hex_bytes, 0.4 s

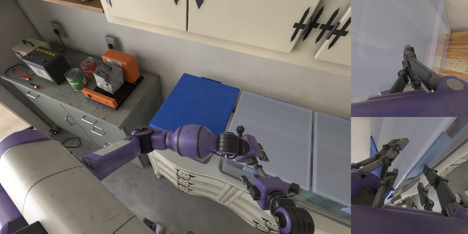R 287 707 232, -5 64 76, 1 76 -64, 64. L 349 702 305, 76 64 13, 63 -77 11, 0. Camera 981, -3 81 59, 100 4 0

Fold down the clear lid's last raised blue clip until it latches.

6D494164F7FD7FB81368A82E91271F800800800BBF
